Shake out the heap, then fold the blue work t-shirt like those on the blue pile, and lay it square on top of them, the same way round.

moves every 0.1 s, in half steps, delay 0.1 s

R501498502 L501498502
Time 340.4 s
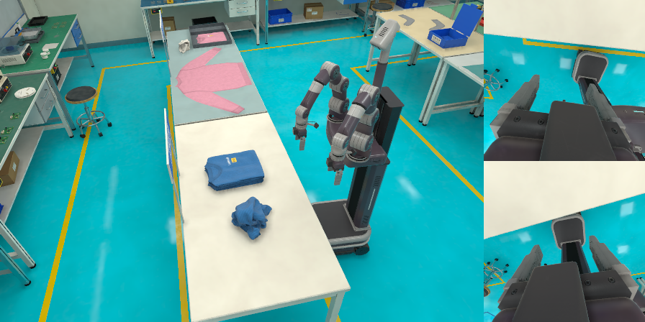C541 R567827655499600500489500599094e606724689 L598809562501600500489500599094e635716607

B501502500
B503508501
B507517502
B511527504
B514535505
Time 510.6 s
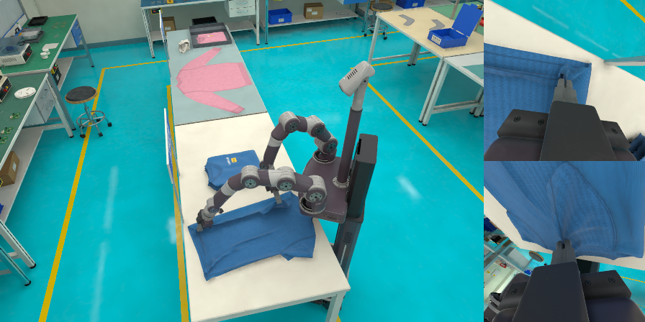C541 R530859567529586457497545589003e543749603 L419879537458591504464479591003e492777535

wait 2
R505510495498500499500 L502498501500502500510
R507522489 L504498499500502500526
R509534484497502497500 L506498493500500500500
R512542480 L508492486
R512544480499502498500 L513478477
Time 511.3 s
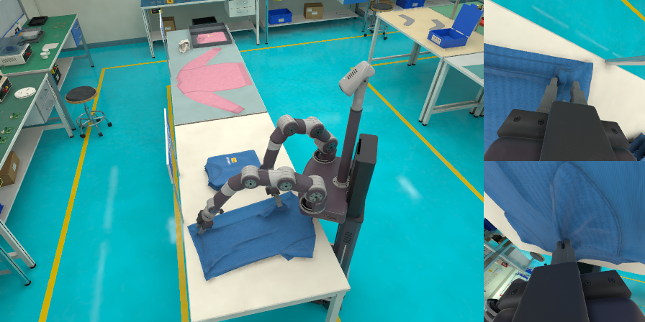C541 R531865564530585456499547588003e541753601 L420879536459591504464479591029e492776534

R511544482499502498500 L519464468
R508536488 L525458468498500499500
R506526493500504500500 L528460472496500499500
R505520497 L529458477494500498500
R503518497499504502500 L529458477495500496500
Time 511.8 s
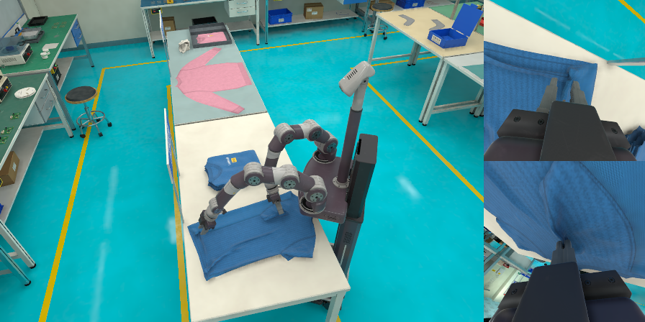C541 R532875560531584455501547588003e537762597 L425870529459591503464481591029e496767530

R503514497 L531456479495500496500
R503514497500502500500 L530458481495500496500
R502510499500502500500 L527464485
R502506501 L522472489496500499500
L514484495
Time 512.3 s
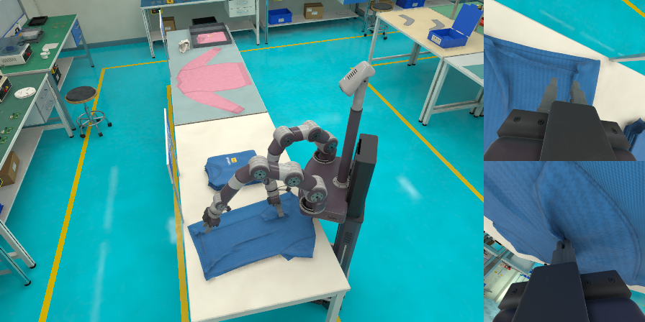C541 R533879559530584454503547588003e536765595 L432860524460592500464485592029e502757528

R504500501500502500500
hold
R502498501
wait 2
L501496502
hold
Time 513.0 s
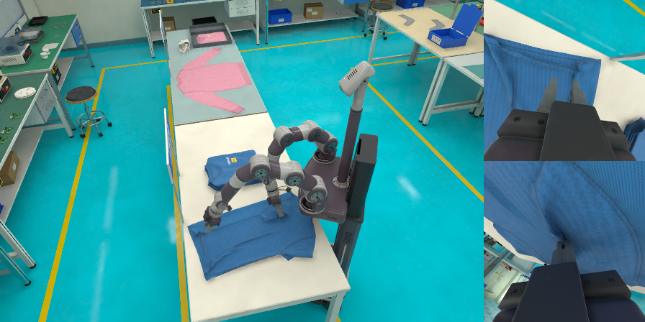C541 R533879559529584454504547588003e536766595 L433859523461592499464486592029e503755528

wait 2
R502496499500500500514
R503490497500500500524 L504494499
R503476497503498503500 L515476492497500495500
R501458498507498504503 L528456483494500490500
R498440501511496505500 L539436478495500488500
